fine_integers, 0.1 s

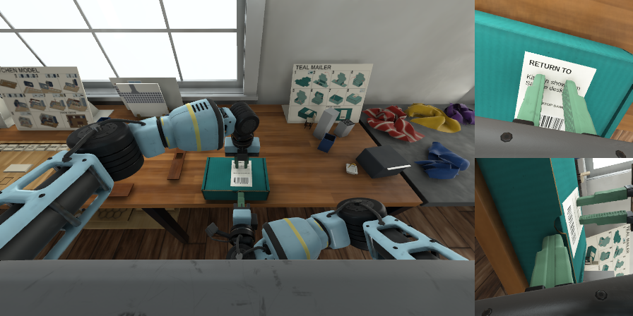R 410 -12 863, 96 0 -26, 26 0 96, 0. L 528 -15 887, 0 0 -100, 0 -100 0, 22. Base. Head 0 50. Camera 164 0 1361, 64 0 -77, 0 -100 0
41020,-1249,86258,14051,13995,10711,0,52802,-1499,88741,-31378,-31,-23,2200,0,0,0,-3,8728

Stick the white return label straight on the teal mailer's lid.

41097,-1258,86244,14051,13991,10709,2,50555,-1506,88435,-31354,1,105,2200,-3,3,-1,-2,8720
